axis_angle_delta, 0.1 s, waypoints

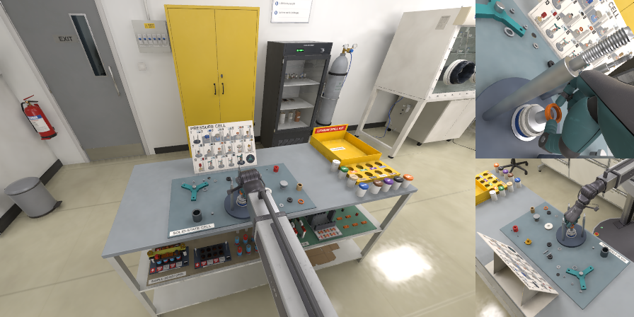R 701 184 94, 9 -15 -98, 93 35 3, 8, tips 18 27 104, 18 68 106, 7 33 77, -8 29 70, -17 31 62. Base. Camera 42 176 757, 82 4 -57, 5 -100 0

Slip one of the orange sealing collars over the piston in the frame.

position: 0.0 0.0 -1.4; gripper: 0.0; thumb: 0.0 0.2 -0.2; index: 0.0 -0.3 -0.1; middle: 0.0 0.0 0.0; ring: 0.0 0.0 -0.1; little: 0.1 0.0 0.1
